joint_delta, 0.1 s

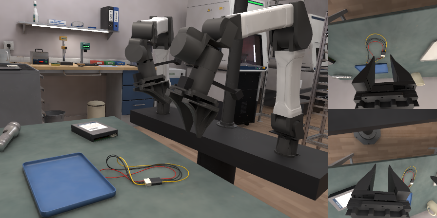R joints 35 20 81 76 72 50, 292 -34 142, -14 27 -95, 26 94 23, 34. L joints 14 11 93 55 89 5, 413 207 121, 33 -10 -94, 17 98 -4, 42. Camera 884 602 312, -66 -72 -23, -74 66 6

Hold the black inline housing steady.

R458504522476437507500 L502515511419497463500
